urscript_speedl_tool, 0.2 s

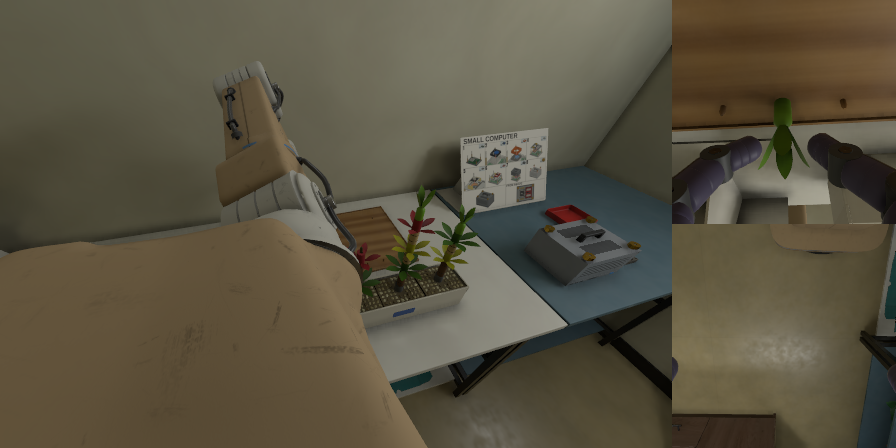R 381 308 -185, 0 100 0, -23 0 97, 126, tips 0 -74 146, 0 74 147. L -116 541 480, 13 87 -48, 97 0 25, 28, tips 0 23 146, 0 -22 147. Base. Head 77 40. Camera 615, 0 65 76, 100 0 0

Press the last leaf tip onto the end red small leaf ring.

speedl(in_tool([0.000, 0.000, 0.000, 0.00, 0.00, 0.00]), a=5) # right
rq_move(0) # right
set_thumb([0.000, 0.000, 0.000]) # right
set_index([0.000, 0.000, 0.000]) # right
speedl(in_tool([-0.004, 0.000, 0.113, 0.00, 0.00, 0.00]), a=5) # left
rq_move(197) # left
set_thumb([0.000, 0.000, 0.000]) # left
set_index([0.000, 0.000, 0.000]) # left
set_base([0.000, 0.000, 0.00])
set_head([0.00, 0.00])
